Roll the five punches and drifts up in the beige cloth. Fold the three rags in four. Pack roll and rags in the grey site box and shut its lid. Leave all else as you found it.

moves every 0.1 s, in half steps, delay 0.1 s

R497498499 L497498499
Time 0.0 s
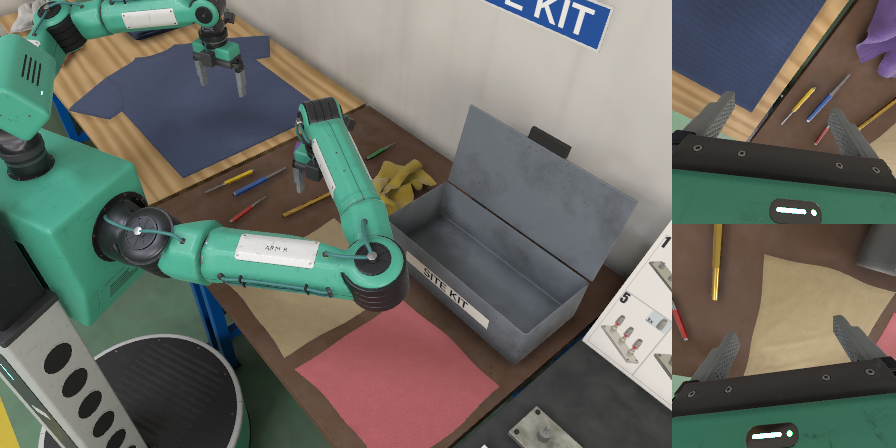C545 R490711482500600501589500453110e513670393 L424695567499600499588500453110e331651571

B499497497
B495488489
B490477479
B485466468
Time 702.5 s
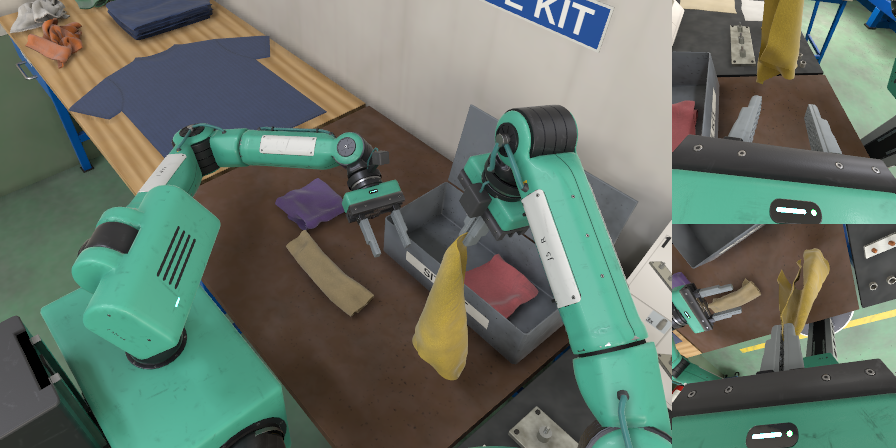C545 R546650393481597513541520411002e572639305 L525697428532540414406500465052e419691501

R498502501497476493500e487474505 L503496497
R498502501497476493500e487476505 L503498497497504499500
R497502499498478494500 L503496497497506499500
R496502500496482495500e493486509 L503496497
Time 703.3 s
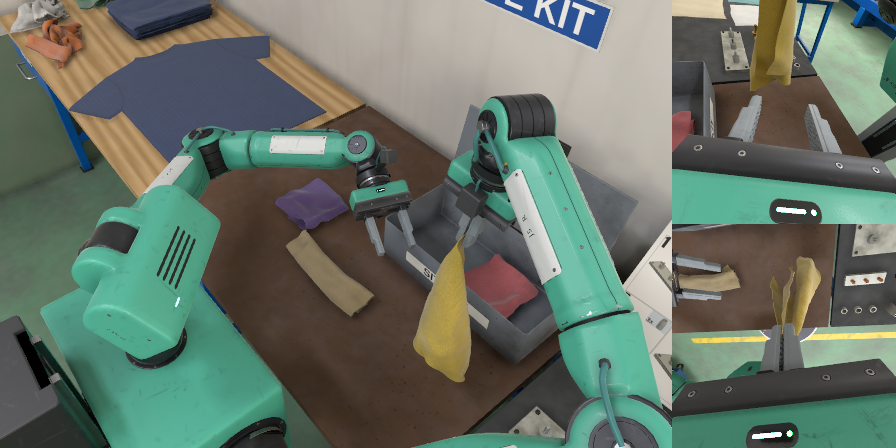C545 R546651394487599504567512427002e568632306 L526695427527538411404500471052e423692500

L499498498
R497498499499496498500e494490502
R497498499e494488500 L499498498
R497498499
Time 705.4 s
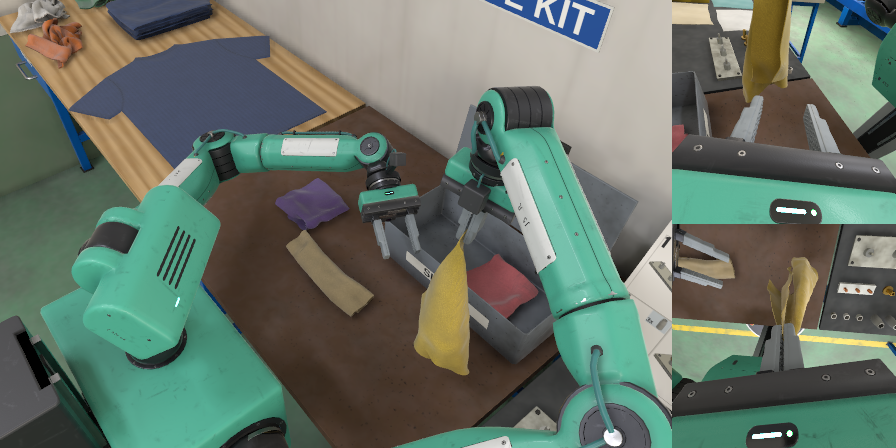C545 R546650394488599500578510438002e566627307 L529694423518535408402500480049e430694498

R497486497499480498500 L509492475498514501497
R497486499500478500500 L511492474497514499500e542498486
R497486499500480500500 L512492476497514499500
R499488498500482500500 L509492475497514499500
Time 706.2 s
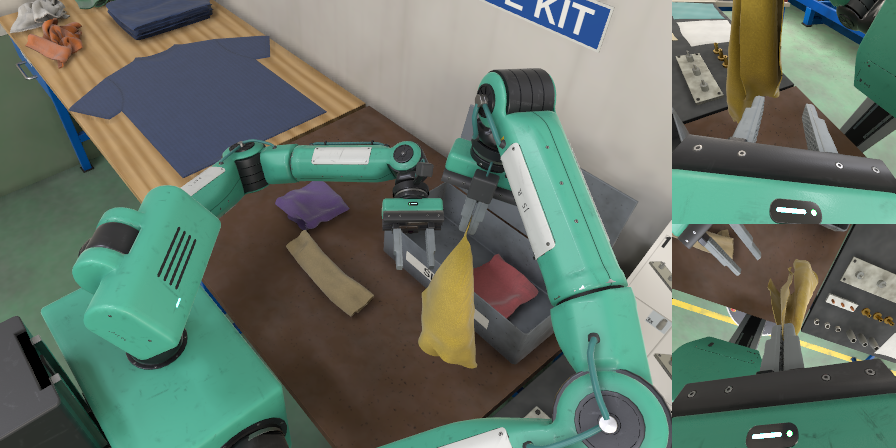C545 R546645394489599497592510462002e565627310 L534692413499531405400499501046e446696491

R497496499500494500500 L501496491499504498500e516518487
Le510512492
hold
hold
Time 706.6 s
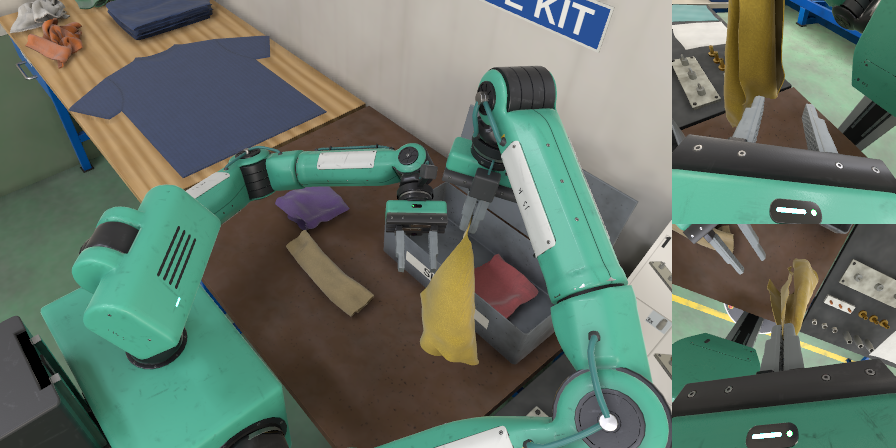C545 R546644394488599497593510466002e565627311 L534692411496531405400500504046e450699489

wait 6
L500502489
L500506478500500500496
L499510466
L499512455500500500496
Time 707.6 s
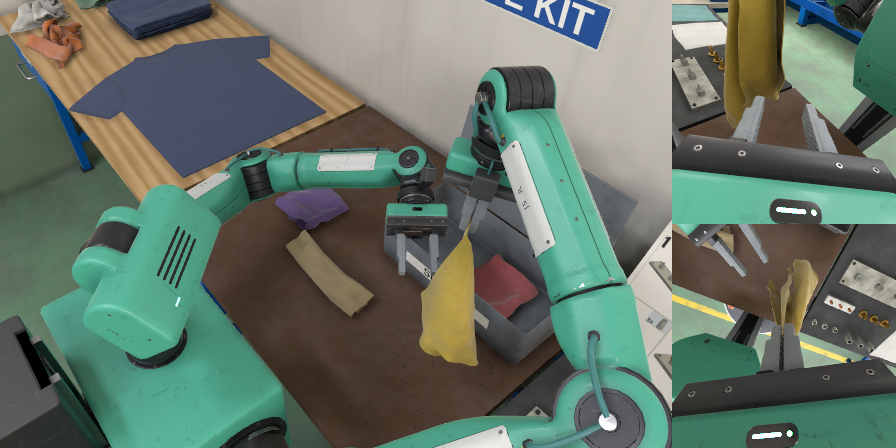C545 R546644394488599497593510466002e565626311 L534693408496531405400500504042e451700488

L500514451
L501516452500500500496e515506490
L500512461
L501506474
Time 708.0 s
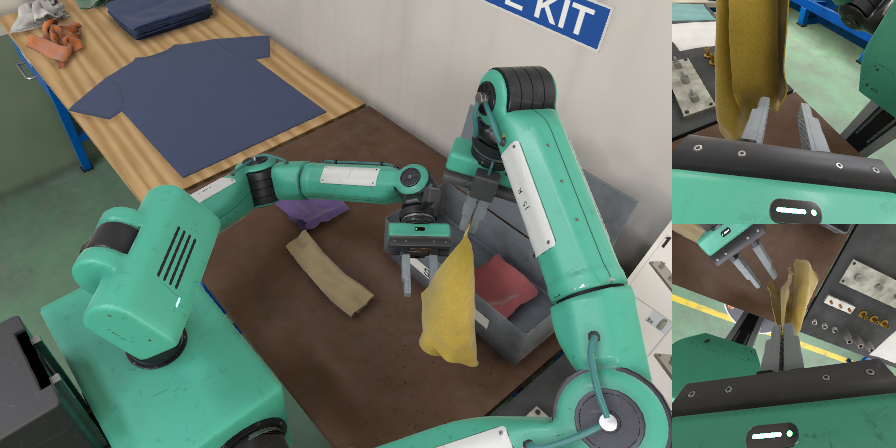C545 R546644394488599497593510466002e565627311 L535696399496531405400500504034e453702486

L497502488
hold
L497498499
L497498499500500500492
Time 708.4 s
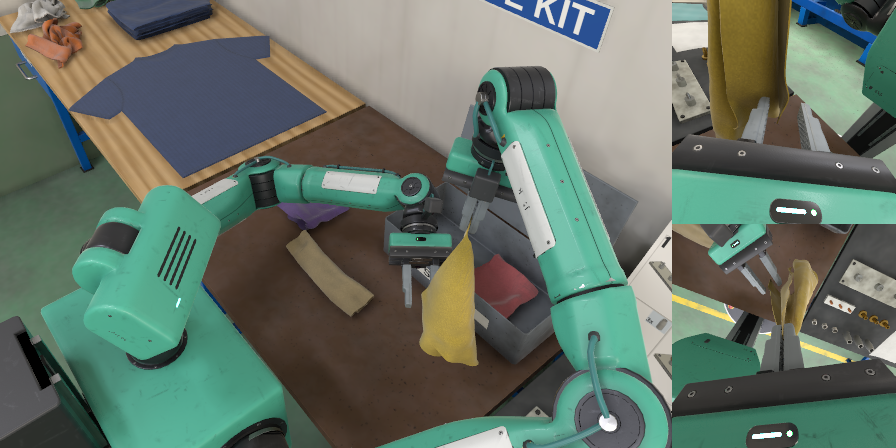C545 R546644394488599497593510466002e565627311 L535697396496531405400500504034e454703485

hold
L497498499500500500488
hold
L498498501500500500486
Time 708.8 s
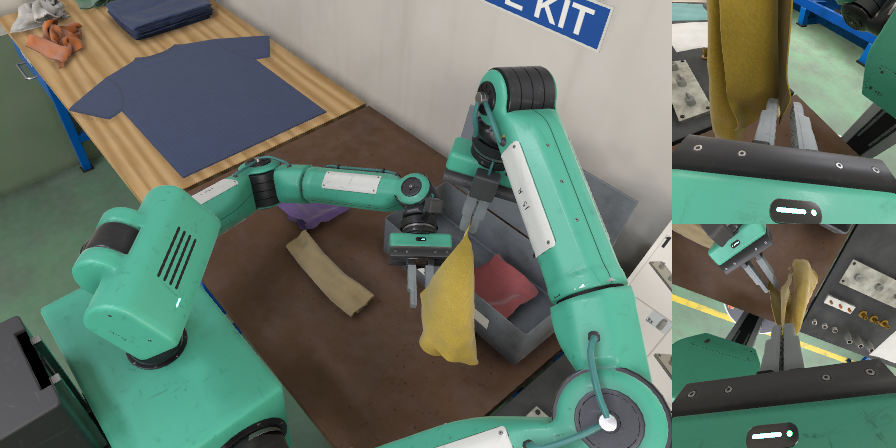C545 R546644394488599497593510466002e565627311 L535697395496531405400500504014e454703485

hold
L497498499
hold
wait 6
R497498497500502500500 L496498501502498499500
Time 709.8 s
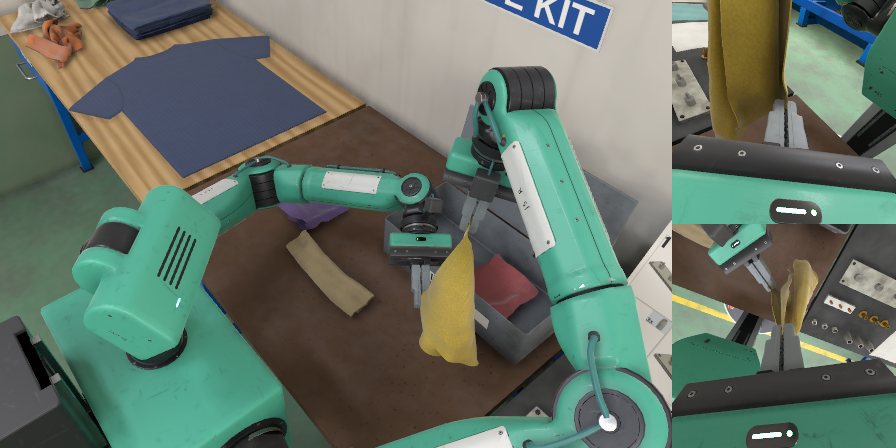C545 R546644394488599497593510466002e565627311 L535697395496531405400499504002e454703485

R496500495498504501500 L494496502
R495502493498510501500e495492493 L493494503504496500500
R496504491497514499500e492486484 L490494506507494502500
R497504488497518499500e490484480 L486492508510492503500
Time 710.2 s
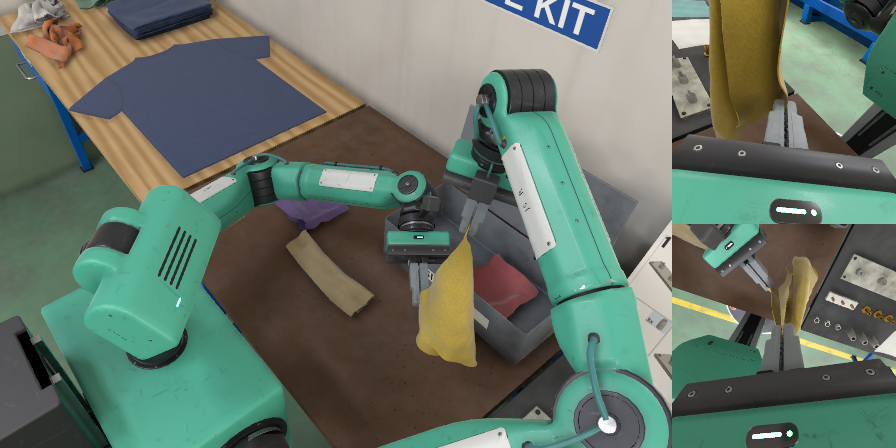C545 R546645393488599496591510460002e564626310 L534697396498533406400499502002e453701486

R497508486498524501500e494488479 L484490508510490503500
R496508484498526501500 L483490511512490502500
R497510482497528499500 L481490512514488503500
R497512482496532500500 L481488512515488505500
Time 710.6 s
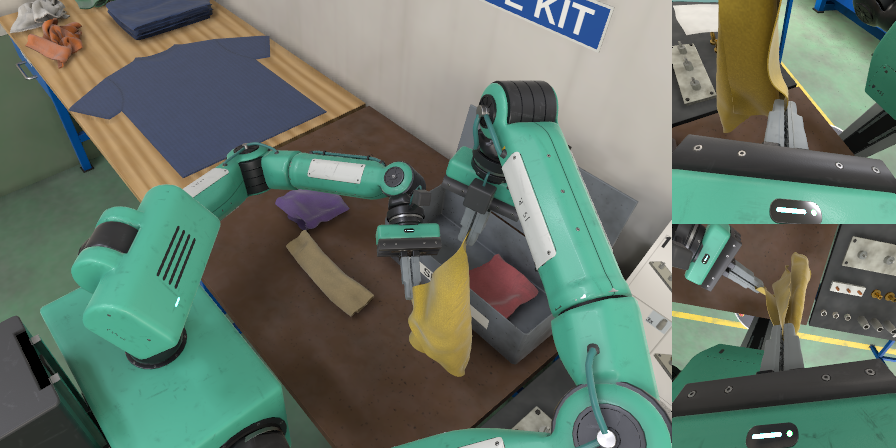C545 R546647389487599497581509442002e563623303 L530695399506542410400497492002e447694491

R495512481496534500500 L479488513515488505500
R496512480496534500500e496498478 L479486513517488504500
R496512478494536502500e495498476 L477486513517488504500
R494512479494536500500e498500479 L477486513517490504500
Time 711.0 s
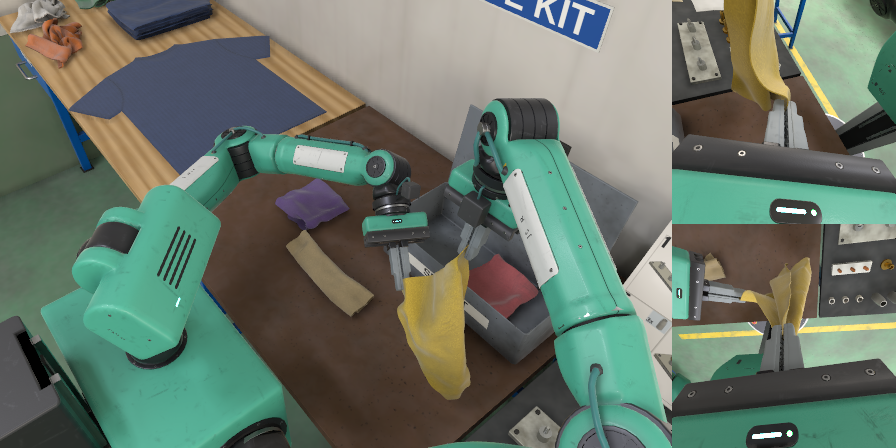C545 R545650385486599497565507424002e562623299 L526692402511552415401495484002e443688494

R495514481496536500500e498500479 L479486513519490503500
R495514481496536500500e498500477 L478488511519490503500
R494514479494534500500e497500482 L478488509517492504500
R495514481494532500500e497500482 L480486510515492505500
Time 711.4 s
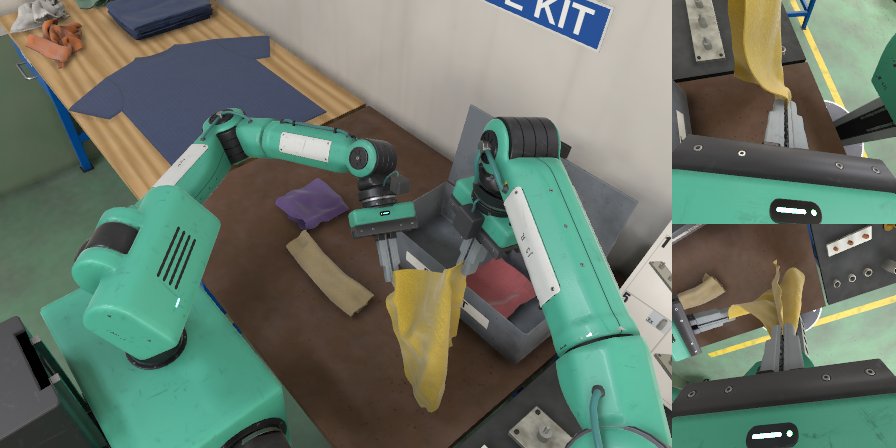C545 R544654380485599497538503408002e561623292 L521689405516565426403495475002e438676497

R493512483496530500500 L481488507516494507500
R493512483496530500500 L483488505516494507500
R493512483496530500500 L482490503514496507500e497462497
R492514484494530500500 L482488503514496509500
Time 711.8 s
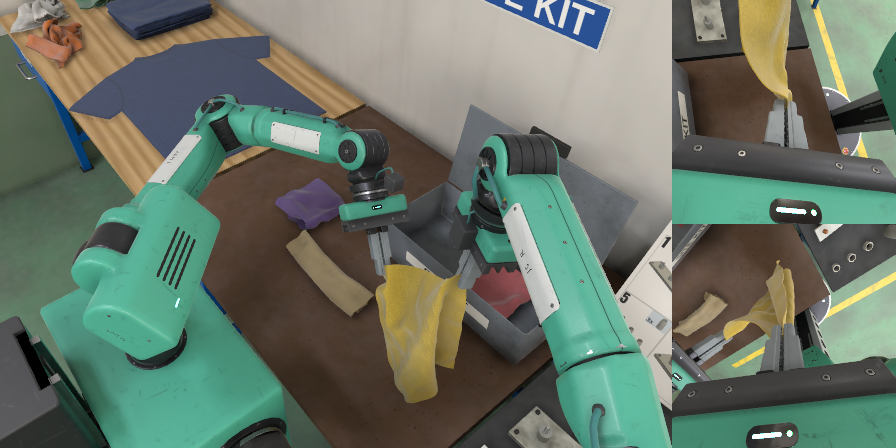C545 R544657377484599497519500402002e560623289 L518687406516573433405494471002e437670497

R489516483493530498500 L479486502515494511500
R489516483493532498500e493496483 L478488500517492510500
R488516481494534500500e493496481 L477488501517492510500
R487518479494536500500e495498481 L477486501518492512500
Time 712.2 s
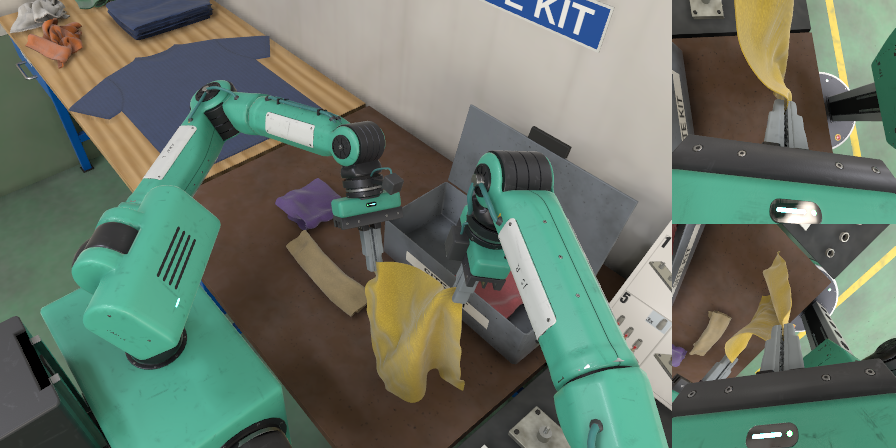C545 R542661374484599496494495400002e559622285 L514685407513581443407490465002e436661495

R488520481493536498500 L476486499517492515500
R488518481493534498500e501508487 L475486497517492515500
R488518481493534498500 L476486499518492514500
R489518483493534498500 L478486498518492514500
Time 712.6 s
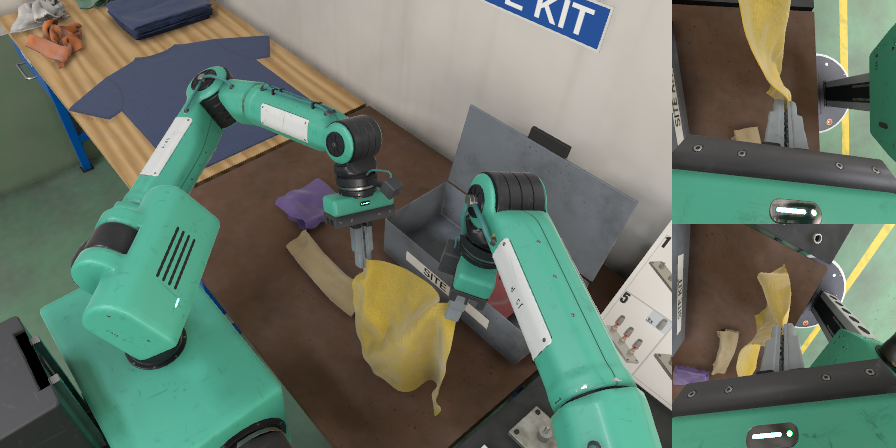C545 R540666370483598495468490406002e558622280 L509682407507589455410486458002e437652493

R486518482495534498500 L477486496518492514500
R487518484496532500500 L477488496518492512500
R489516483494530500500 L477488496515492511500
R490516485494528500500 L478488498515492511500e503464481
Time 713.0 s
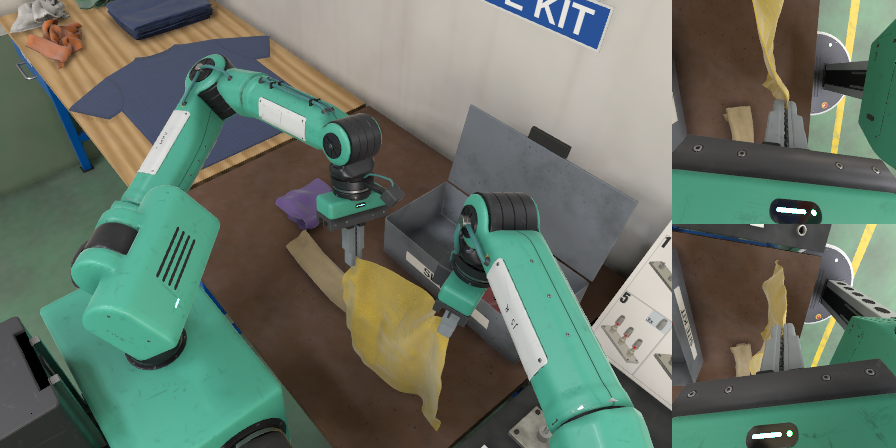C545 R537671365482598495442486420002e557624276 L504679406499595470415483450002e439641488

R489514487495526498500 L480490499515492511500
R489512487495524498500e492494490 L481490497514492509500
R491510488496520500500 L484492498512494508500
R492508490496516500500 L487492499509496505500
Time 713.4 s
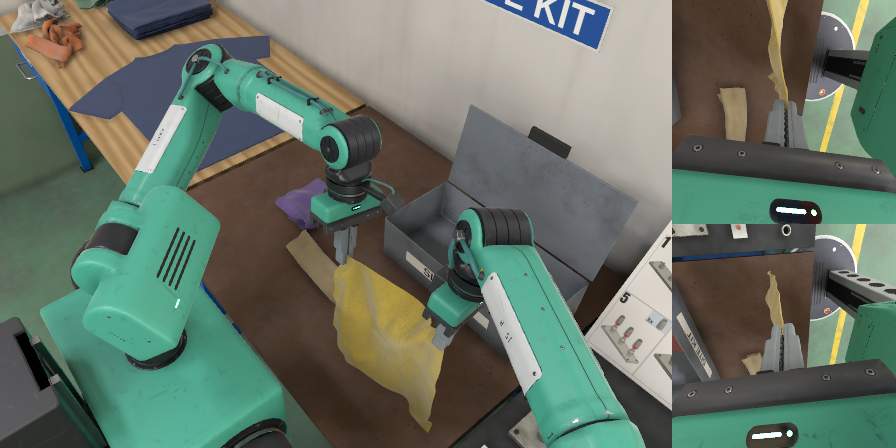C545 R536674363482598495430484431002e556623273 L501677406494598479419483444002e440636484

R493508492497514499500e507510497 L488494498507496506500
R494504496497510499500 L490496497506496504500
R497502497498506501500 L493496498
hold
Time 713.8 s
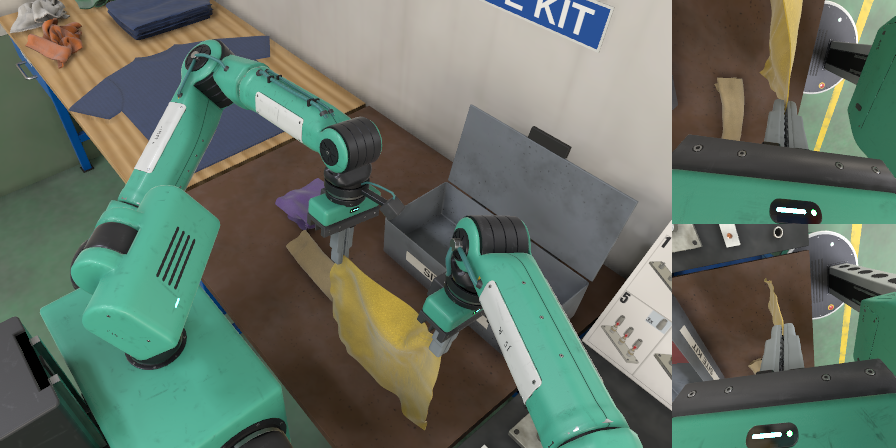C545 R535675361482598495424482438002e556624272 L499677405491598484421483441002e441632482

L496498501500500500500
hold
hold
hold
